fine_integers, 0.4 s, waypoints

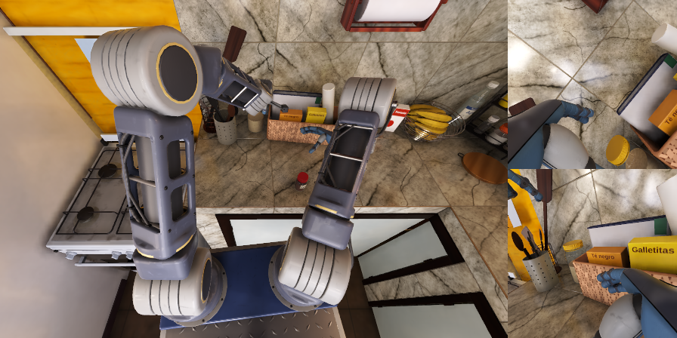R 685 -282 137, -3 88 -47, 100 3 -1, 81, tips 12 -22 97, 18 100 98, 4 100 99, -10 101 96. L 769 -123 289, 41 -12 -91, -87 25 -42, 81, tips 12 11 103, 20 -89 104, 5 -90 105, -9 -34 55. Camera 135 -8 741, 58 -6 -81, -11 -99 0
68476,-28168,13726,-15307,-15744,-9141,8060,1230,-2176,9714,1764,10029,9776,381,10011,9904,-1034,10111,9551,76866,-12332,28888,-17051,22634,-5035,8060,1217,1057,10286,1995,-8914,10430,545,-9011,10543,-851,-3391,5547

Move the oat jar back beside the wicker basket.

done
